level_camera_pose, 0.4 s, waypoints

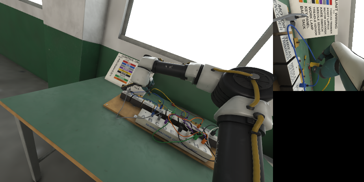R 168 224 541, 70 66 26, -14 -23 96, 2, tips 17 35 125, 16 59 126, 7 45 63, -10 43 56, -22 42 51. Base. Head -52 10. Camera 373, 14 41 90, 94 -33 0
R542556385570566526486477596002t500500500i500500500m500500500r500500500l500500500 B500500500 E500500

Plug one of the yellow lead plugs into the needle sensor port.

R542560385571565526486477596000t500509498i501492498m500500501r500500501l500500501
